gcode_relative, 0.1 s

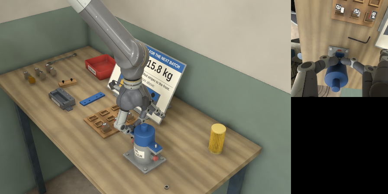R 554 -328 100, 0 0 -100, 100 8 0, 6, tips 0 -16 158, 30 121 160, 0 13 160, -30 117 164. Base. Camera -11 -1001 818, 56 61 -56, 74 -68 0

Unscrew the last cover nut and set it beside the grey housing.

G91 G1 X0.0 Y0.0 Z0.0 A-0.1 B0.0 C8.4 S0.0
M100 (index) 0.0 -3.2 2.4
M100 (middle) 0.0 -1.1 -0.7
M100 (ring) 0.0 -1.7 2.0
